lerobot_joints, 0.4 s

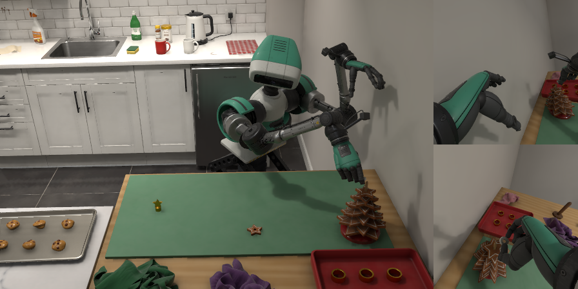R joints 113 29 -58 48 49 -83 64, 758 -300 231, 30 30 -91, 71 -71 0, 7, tips 18 32 106, 18 63 108, 6 44 67, -10 41 60, -21 41 55. L joints 95 -8 -16 102 10 -108 37, 546 4 391, 51 -38 -77, -84 -6 -53, 96, tips 15 12 123, 21 -106 124, 4 -106 125, -12 -107 122, -28 -104 102. Torso joints 167. Base. Camera 1427 -1484 1093, -66 57 -49, 66 75 -3
{"right_j1.pos": 112.6, "right_j2.pos": 29.0, "right_j3.pos": -58.3, "right_j4.pos": 47.6, "right_j5.pos": 49.0, "right_j6.pos": -83.3, "right_j7.pos": 63.9, "right_grip.pos": 7, "right_thumb_x.pos": 18.2, "right_thumb_y.pos": 31.9, "right_thumb_z.pos": 106.3, "right_index_x.pos": 17.9, "right_index_y.pos": 62.6, "right_index_z.pos": 107.5, "right_middle_x.pos": 6.1, "right_middle_y.pos": 44.3, "right_middle_z.pos": 67.4, "right_ring_x.pos": -10.0, "right_ring_y.pos": 41.3, "right_ring_z.pos": 59.9, "right_little_x.pos": -21.2, "right_little_y.pos": 40.6, "right_little_z.pos": 54.6, "left_j1.pos": 94.5, "left_j2.pos": -8.5, "left_j3.pos": -16.1, "left_j4.pos": 101.5, "left_j5.pos": 9.9, "left_j6.pos": -108.0, "left_j7.pos": 37.5, "left_grip.pos": 100, "left_thumb_x.pos": 15.2, "left_thumb_y.pos": 12.0, "left_thumb_z.pos": 123.1, "left_index_x.pos": 21.1, "left_index_y.pos": -105.7, "left_index_z.pos": 124.2, "left_middle_x.pos": 4.0, "left_middle_y.pos": -106.3, "left_middle_z.pos": 125.3, "left_ring_x.pos": -12.5, "left_ring_y.pos": -106.9, "left_ring_z.pos": 121.5, "left_little_x.pos": -28.1, "left_little_y.pos": -104.4, "left_little_z.pos": 102.2, "t1.pos": 166.7, "forward.pos": 0.0, "left.pos": 0.0, "turn_left.pos": 0.0}

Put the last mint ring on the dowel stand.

{"right_j1.pos": 112.9, "right_j2.pos": 26.4, "right_j3.pos": -58.6, "right_j4.pos": 45.1, "right_j5.pos": 48.2, "right_j6.pos": -82.6, "right_j7.pos": 64.4, "right_grip.pos": 3, "right_thumb_x.pos": 18.2, "right_thumb_y.pos": 34.6, "right_thumb_z.pos": 104.8, "right_index_x.pos": 18.6, "right_index_y.pos": 59.9, "right_index_z.pos": 106.5, "right_middle_x.pos": 6.1, "right_middle_y.pos": 44.3, "right_middle_z.pos": 67.5, "right_ring_x.pos": -10.2, "right_ring_y.pos": 41.2, "right_ring_z.pos": 59.8, "right_little_x.pos": -20.7, "right_little_y.pos": 40.6, "right_little_z.pos": 54.9, "left_j1.pos": 94.6, "left_j2.pos": -8.5, "left_j3.pos": -16.1, "left_j4.pos": 101.5, "left_j5.pos": 9.8, "left_j6.pos": -108.0, "left_j7.pos": 37.5, "left_grip.pos": 100, "left_thumb_x.pos": 15.1, "left_thumb_y.pos": 12.0, "left_thumb_z.pos": 123.1, "left_index_x.pos": 21.1, "left_index_y.pos": -105.7, "left_index_z.pos": 124.2, "left_middle_x.pos": 4.0, "left_middle_y.pos": -106.2, "left_middle_z.pos": 125.3, "left_ring_x.pos": -12.5, "left_ring_y.pos": -106.9, "left_ring_z.pos": 121.5, "left_little_x.pos": -28.1, "left_little_y.pos": -104.4, "left_little_z.pos": 102.2, "t1.pos": 166.7, "forward.pos": 0.0, "left.pos": 0.0, "turn_left.pos": 0.0}
